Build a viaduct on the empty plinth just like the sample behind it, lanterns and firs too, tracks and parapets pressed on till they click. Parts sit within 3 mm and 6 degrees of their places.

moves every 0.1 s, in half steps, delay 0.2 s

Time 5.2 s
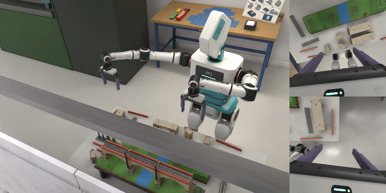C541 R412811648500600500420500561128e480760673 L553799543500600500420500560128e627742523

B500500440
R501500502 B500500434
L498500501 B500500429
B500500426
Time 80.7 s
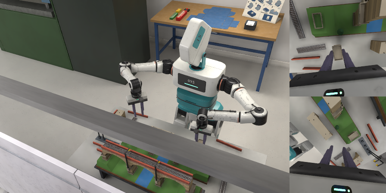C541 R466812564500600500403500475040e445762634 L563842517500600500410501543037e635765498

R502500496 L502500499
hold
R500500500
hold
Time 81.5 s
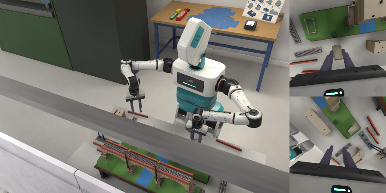C541 R463812570500600500402500480040e446762641 L558842518500600500412500548037e629765495

R430510550500524500500 L515424484
R421512558500528500500 L530428467
R418512560500528500500 L547462447
R418514560500528500500 L555500430
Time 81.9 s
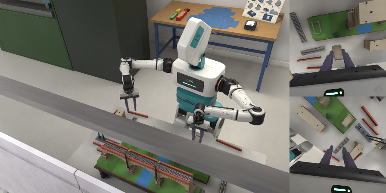C541 R451814578500600500400500494040e446763649 L561829515500600499412500548037e632761496

R416514558501530502500 L546526418
R416512558501530502500 L527534409e523514507
R416514561501528502500 L502536410e496506498
R418518560500528500500 L483534415500500500500
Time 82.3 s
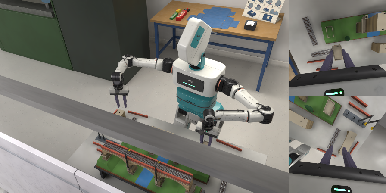C541 R433817591500600500401500517040e447766662 L571829499500600500412500548037e645763499

R422526556500528500500 L476530428
R429534552501524502500 L476528443
R441548542501520502500 L484526462
R453560533500516503500 L490524477
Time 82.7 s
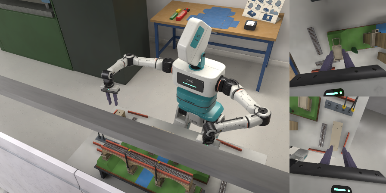C541 R416822604501600500407501538040e449768669 L568837482500600502412500548037e642765498

R467568523500512503500 L494514489
R479572516501508502500
R489570508e498506501
R497568502
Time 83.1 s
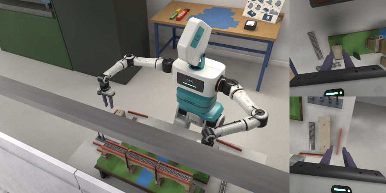C541 R406836611500600500412500548040e450771672 L566841477500600501412500548037e638767497

R499564498498500501500
R500562500
R500550500
R500534500
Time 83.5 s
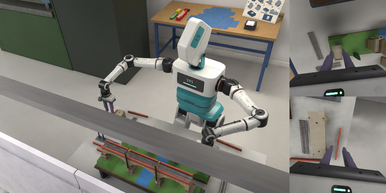C541 R405849612500600500412500548040e450773671 L566841477500600500412500548037e638766497

R500516500
hold
hold
R500500500500500500481 L501504502
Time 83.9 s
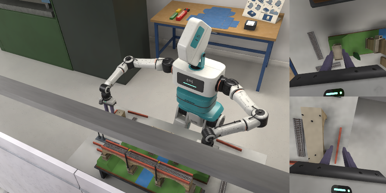C541 R405857612500600500412500548040e450775671 L566841477500600500412500548037e638766497

L501510502
L500514500
L500514500
L500512500
L500512500
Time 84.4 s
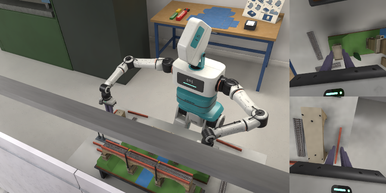C541 R405857612500600500412500548021e450775671 L566842478500600501412500548037e638767497

L500508500
hold
hold
L500502500500500500513
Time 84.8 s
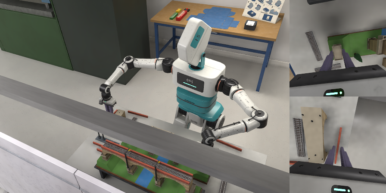C541 R405857612500600500412500548021e450775671 L566845478500600500412500548037e638768497

hold
hold
hold
hold
hold
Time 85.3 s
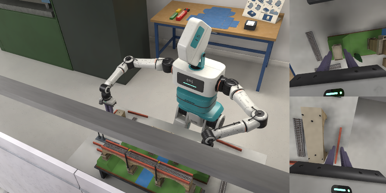C541 R405857612500600500412500548021e450775671 L566845478500600500412500548050e638768497

L502478499
L506458495
L527454479500498500500
L551462461500496500500e534484512
L568482448500494500500
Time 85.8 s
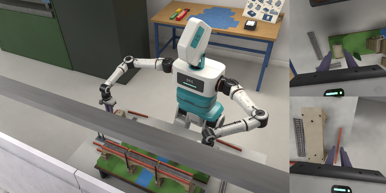C541 R405857612500600500412500548021e450775671 L567840477500600500412500548050e639767497

L576504445500492500500
L571526448499492498500
L562540453499494498500
L548554464500494500500
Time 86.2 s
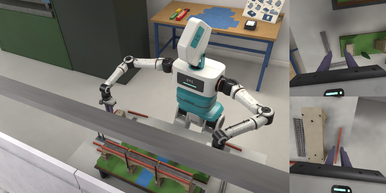C541 R405857612500600500412500548021e450775671 L578836468500600500411500545050e648766500

L533564475
L521564484499498498500
L511558492e495510496
L505546496e496504498
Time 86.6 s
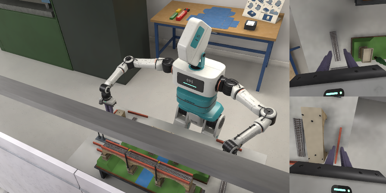C541 R405857612500600500412500548021e450775671 L590846459500600501408499540050e652770502

L502532499
L500516500
hold
hold
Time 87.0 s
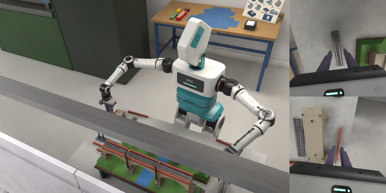C541 R405857612500600500412500548021e450775671 L593857457500600500408500540050e651772501

L500510500
L502520499
L502524499
L500520500
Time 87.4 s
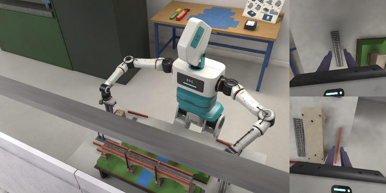C541 R405857612500600500412500548021e450775671 L593859457500600500408500540050e650772501

L500516500
L500512500
hold
L500502500
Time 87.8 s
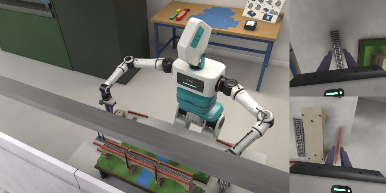C541 R405857612500600500412500548021e450775671 L593864457500600500408500540050e650774501

hold
hold
L500500500498500501477
hold
hold
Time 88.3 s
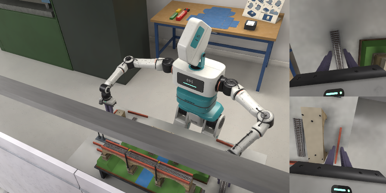C541 R405857612500600500412500548021e450775671 L593865457500600500408500540050e649774501

hold
hold
hold
hold
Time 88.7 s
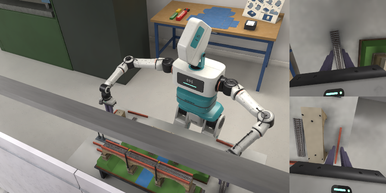C541 R405857612500600500412500548021e450775671 L593865457500600499408500540035e650774501

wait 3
L500470500
L498436501
L492414506502504499500
L483404511502510499500
L467406520502518499500
